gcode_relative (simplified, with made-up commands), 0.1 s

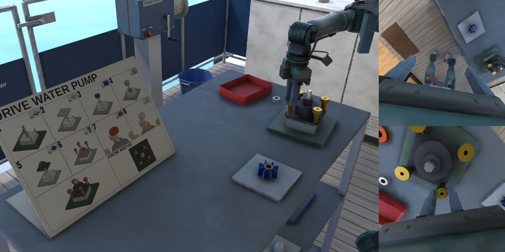R 452 -325 969, 0 0 -100, -6 100 0, 26. L 472 89 1268, 0 0 -100, 0 -100 0, 110. Base. Camera 860 672 1510, -8 -85 -53, -100 9 1

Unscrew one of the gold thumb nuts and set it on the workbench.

T1 G91 G1 X0.1 Y-0.2 Z1.7 A0.0 B0.0 C-0.3 S15.9
